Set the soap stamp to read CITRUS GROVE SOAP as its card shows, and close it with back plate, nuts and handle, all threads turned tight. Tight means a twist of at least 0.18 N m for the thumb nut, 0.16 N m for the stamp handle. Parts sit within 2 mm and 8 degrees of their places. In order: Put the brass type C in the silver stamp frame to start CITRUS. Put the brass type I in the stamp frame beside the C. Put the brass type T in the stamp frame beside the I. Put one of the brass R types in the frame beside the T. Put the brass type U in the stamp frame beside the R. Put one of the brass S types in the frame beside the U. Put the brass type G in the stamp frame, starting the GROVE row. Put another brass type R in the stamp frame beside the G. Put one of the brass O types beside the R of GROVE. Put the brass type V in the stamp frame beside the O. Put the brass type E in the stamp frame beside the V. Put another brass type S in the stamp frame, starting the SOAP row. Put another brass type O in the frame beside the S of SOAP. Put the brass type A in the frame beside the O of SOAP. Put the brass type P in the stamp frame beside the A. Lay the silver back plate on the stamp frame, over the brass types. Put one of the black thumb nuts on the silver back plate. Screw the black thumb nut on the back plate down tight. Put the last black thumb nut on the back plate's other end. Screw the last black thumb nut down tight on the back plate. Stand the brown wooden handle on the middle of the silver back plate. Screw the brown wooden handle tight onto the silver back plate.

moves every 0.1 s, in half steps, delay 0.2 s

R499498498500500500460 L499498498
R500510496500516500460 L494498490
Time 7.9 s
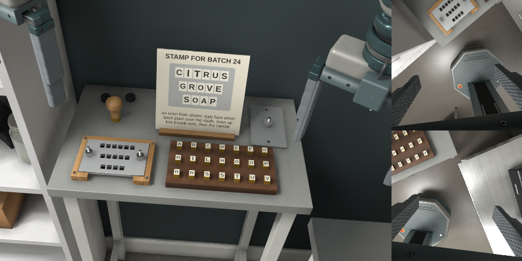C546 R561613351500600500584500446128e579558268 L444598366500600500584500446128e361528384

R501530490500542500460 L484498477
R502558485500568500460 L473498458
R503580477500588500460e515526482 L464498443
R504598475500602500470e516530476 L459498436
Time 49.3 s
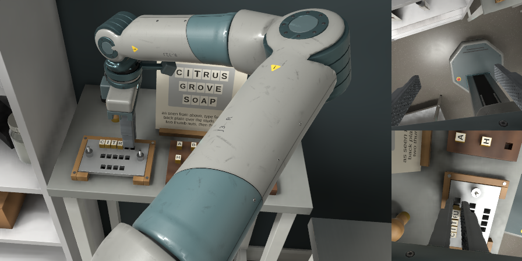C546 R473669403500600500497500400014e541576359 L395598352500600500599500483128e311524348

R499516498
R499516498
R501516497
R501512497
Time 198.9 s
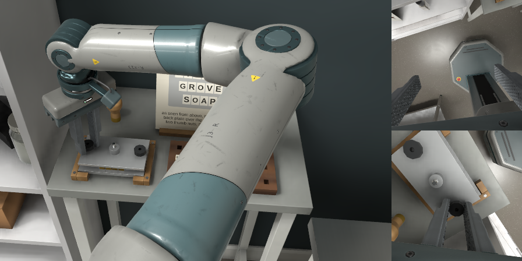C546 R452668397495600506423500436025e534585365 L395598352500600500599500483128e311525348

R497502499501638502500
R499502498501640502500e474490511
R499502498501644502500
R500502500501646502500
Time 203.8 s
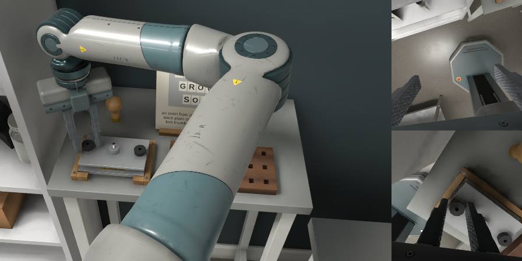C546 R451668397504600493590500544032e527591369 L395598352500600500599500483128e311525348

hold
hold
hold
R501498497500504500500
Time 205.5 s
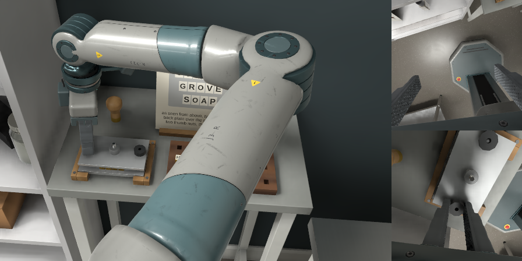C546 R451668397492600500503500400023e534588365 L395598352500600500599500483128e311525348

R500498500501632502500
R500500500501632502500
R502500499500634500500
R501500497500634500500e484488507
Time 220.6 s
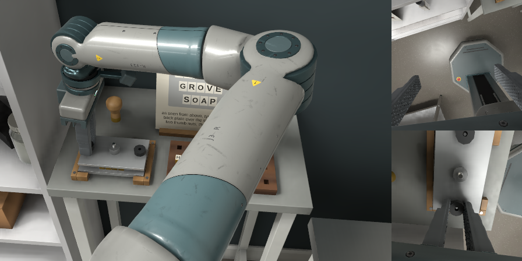C546 R451668397493600502473500404023e534587365 L395598352500600500599500483128e311525348

R499498498501634502500e490488503
R499498498501636502500
R499498498501636502500
R501498497501638502500e477486509
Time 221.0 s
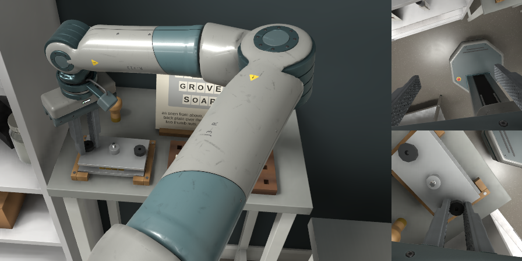C546 R451668397496600506418500442023e533586365 L395598352500600500599500483128e311524348

R501498497501638502500
R501498497501642502500
R501498497501644502500
R501500497500644500500
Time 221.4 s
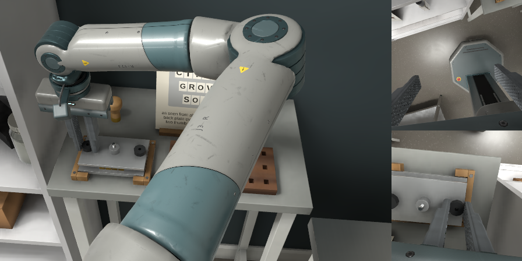C546 R451668397502600507402500519023e530583367 L395598352500600500599500483128e311525348

R501500497500644500500e476494510
R501500497500644500500
R501500497502628499500
R501498497502584499500
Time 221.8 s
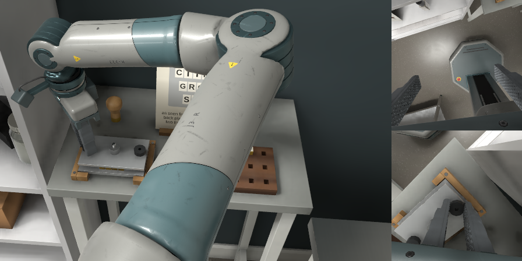C546 R451668397507600504448500586023e526582368 L395598352500600500599500483128e311525348

R501498497500542500500
hold
hold
hold
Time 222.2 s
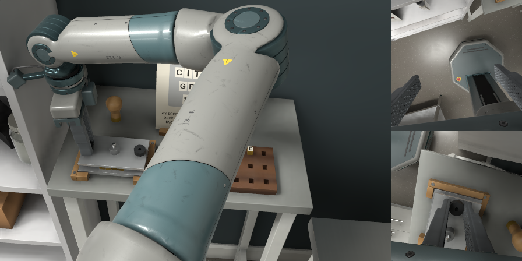C546 R451668397508600500493500600023e524581369 L395598352500600500599500483128e311525348

R501498497502500499510
R501498497502500499509
hold
hold
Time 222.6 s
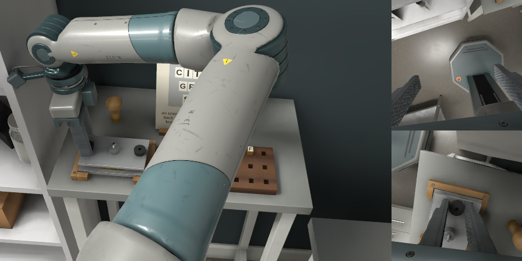C546 R451668397508600500494500600033e524581369 L395598352500600500599500483128e311525348

R502500499500496500500
R502500499500462500500
R502500499500416500500
R501498497500380500500
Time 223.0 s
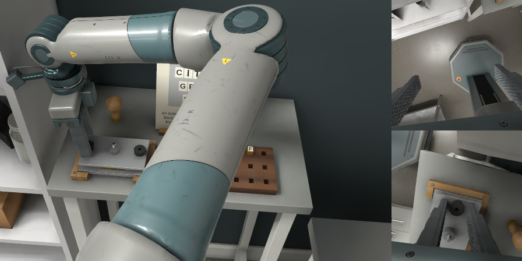C546 R451668397508600501492500600032e524581369 L395598352500600500599500483128e311525348

R501498497500362500500e521506492
R499496498500356500500
R499498498500356500500
R501498497500358500500
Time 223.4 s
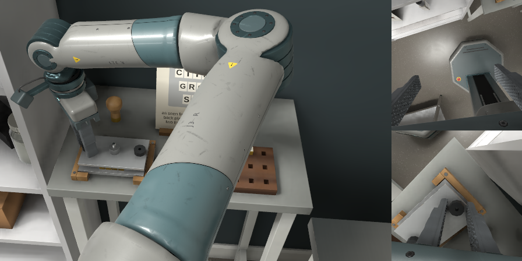C546 R451668397506600505432500573032e526582368 L395598352500600500599500483128e311525348

R501498497500360500500e526510489
R501498497500360500500
R502498499500362500500
R501498497500364500500e523512491
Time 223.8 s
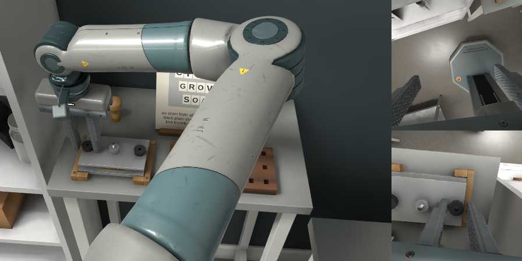C546 R451668397499600508401500489032e531584366 L395598352500600500599500483128e311525348

R501498497501366502500
R502498499501366502500
R502500499500368500500
R501500497500368500500e498512501
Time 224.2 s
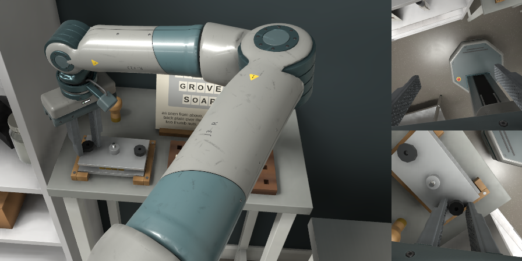C546 R451668397494600505438500422032e534586365 L395598352500600500599500483128e311524348

R501498497500368500500
R499498498502368499500
R499496498502366499500
R501498497500364500500
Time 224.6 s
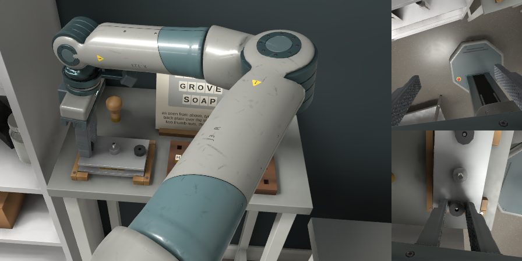C546 R451668397492600500501500400032e534588365 L395598352500600500599500483128e311525348

R501498497500360500500e481510511
R501500497500358500500
R501498497500356500500
R501500497500356500500
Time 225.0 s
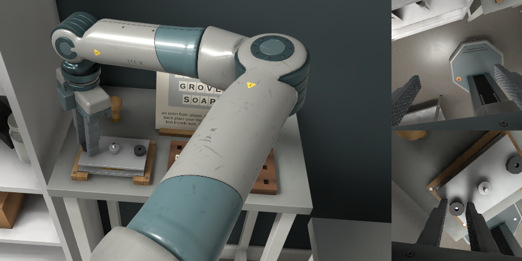C546 R451668397495600494572500431032e532590366 L395598352500600500599500483128e311525348

R501498497500356500500
R501498497500356500500e480500510
R501498497502354499500
R502498499502360499500
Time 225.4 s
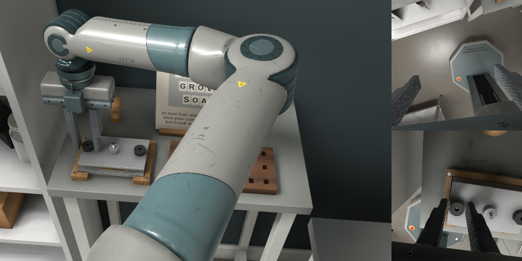C546 R451668397500600492600500507032e529592368 L395598352500600500599500483128e311525348

R502498499502398499500
R501498497500444500500
hold
R501498497500494500500
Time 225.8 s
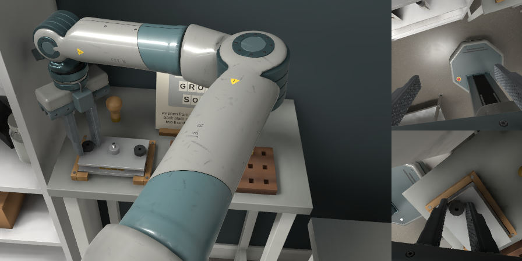C546 R451668397506600495568500573032e526591369 L395598352500600500599500483128e311525348

hold
hold
R502498499500500500468
hold
hold
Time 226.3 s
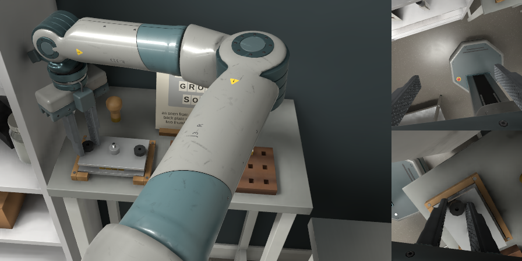C546 R451668397506600495566500575032e526591370 L395598352500600500599500483128e311525348

hold
R501498497500522500500
R501500497500568500500
R501500497500610500500
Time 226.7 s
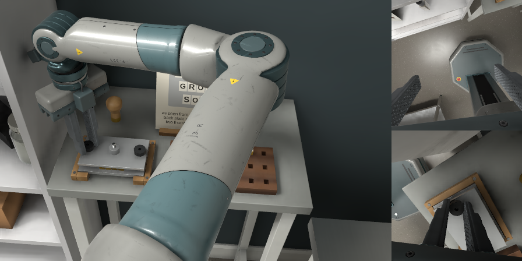C546 R451668397506600495566500575023e526591370 L395598352500600500599500483128e311525348

R501500497500636500500e515500494
R501500497500644500500
R501500497500646500500
R501500497500646500500e523496488
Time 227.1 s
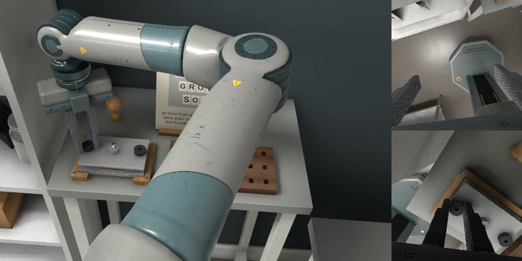C546 R451668397503600493594500533023e527592369 L395598352500600500599500483128e311525348

R501500497500644500500
R501500497500642500500
R499500498501640502500e517488490
R499500498501640502500
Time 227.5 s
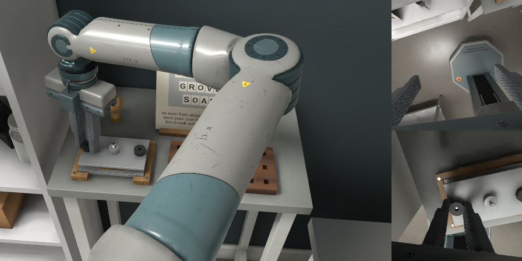C546 R451668397496600493587500451023e531591367 L395598352500600500599500483128e311525348

R499500498501638502500
R499500498501636502500
R500500500501634502500
R500500500501634502500e499486498
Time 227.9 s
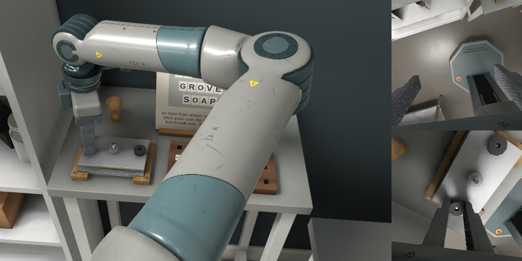C546 R451668397493600498524500403023e534588366 L395598352500600500599500483128e311525348

R500500500501634502500
R500500500501634502500
R500500500501634502500
R500500500501634502500
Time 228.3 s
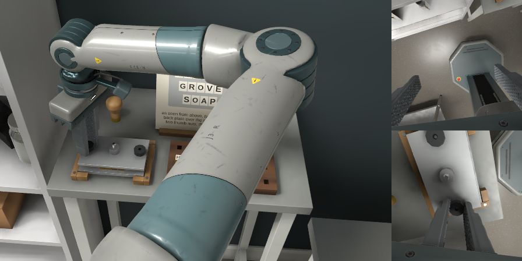C546 R451668397494600504448500414023e534586365 L395598352500600500599500483128e311525348

R500500500501616502500
R500500500501576502500
hold
hold
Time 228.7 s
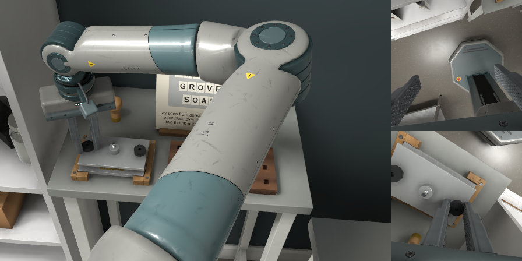C546 R451668397498600507404500473023e532585366 L395598352500600500599500483128e311525348

hold
hold
R502500499500502500527
hold
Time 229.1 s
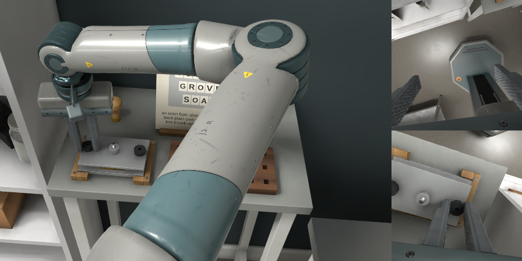C546 R451668397499600508401500488023e531584366 L395598352500600500599500483128e311525348

hold
hold
R501494497
R501478497e497482499
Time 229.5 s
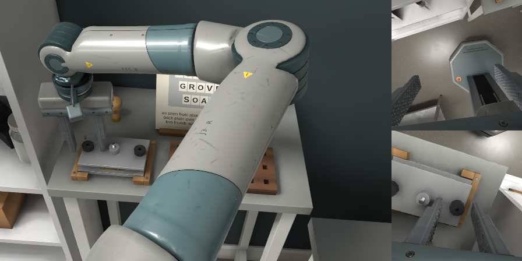C546 R451669397499600508401500488050e531585366 L395598352500600500599500483128e311525348

R499458498500498500500
R501446502500482500500
R503444510499460498500
R509450532497440499500
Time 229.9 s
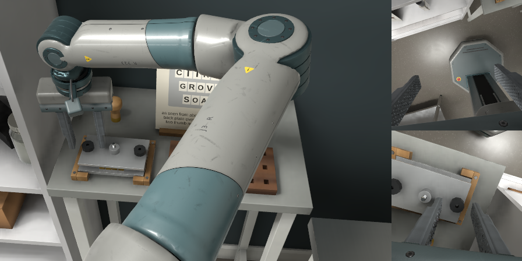C546 R451664397499600508401500486050e531581366 L395598352500600500599500483128e311525348

R515458556496426498500
R522470580496416498500
R527482593496410498500
R529492599496406498500
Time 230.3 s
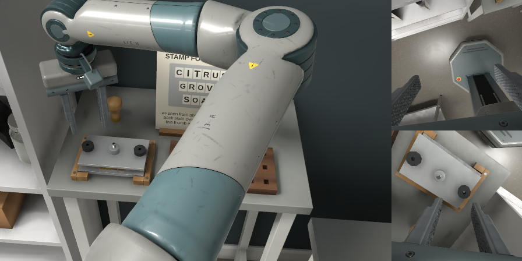C546 R453657403498600505411500455050e532579365 L395598352500600500599500483128e311525348

R529498599498404497500
R527504589500406496500
R523508575500410496500
R518512554501420495500
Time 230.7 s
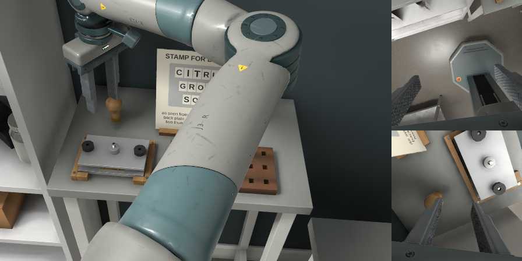C546 R458655420497600501447499415050e528582368 L395598352500600500599500483128e311525348

R513514537501430495500
R508514518502452496500
hold
hold
